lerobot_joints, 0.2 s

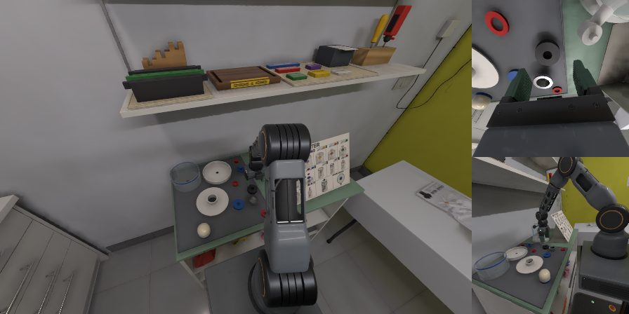R joints 17 33 108 -1 40 -16, 480 -129 94, -1 0 -100, -1 -100 0, 73. Torso joints 511. Base. Camera 18 139 744, 69 -25 -68, -33 -94 0
{"j1.pos": 16.9, "j2.pos": 32.7, "j3.pos": 108.0, "j4.pos": -0.6, "j5.pos": 39.7, "j6.pos": -15.7, "grip.pos": 78, "t1.pos": 510.9, "forward.pos": 0.0, "left.pos": 0.0, "turn_left.pos": 0.0}

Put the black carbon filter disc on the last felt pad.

{"j1.pos": 16.2, "j2.pos": 36.7, "j3.pos": 108.3, "j4.pos": -0.4, "j5.pos": 35.3, "j6.pos": -15.1, "grip.pos": 78, "t1.pos": 511.0, "forward.pos": 0.2, "left.pos": 0.0, "turn_left.pos": 0.0}
